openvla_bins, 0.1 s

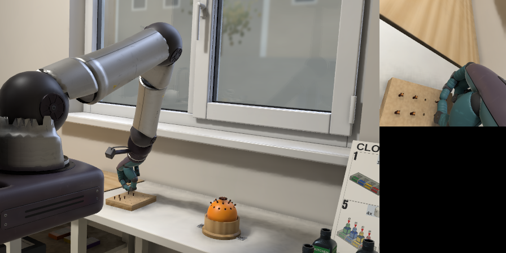R -199 212 1341, 9 97 22, -60 -13 79, 0, tips 18 37 106, 19 52 108, 6 44 67, -10 41 60, -21 40 54. Base. Camera 410, 5 -99 -12

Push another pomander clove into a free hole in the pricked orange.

132 121 122 127 125 122 0 128 128 128 128 128 128 128 128 128 128 128 128 128 128 128 128 128 128
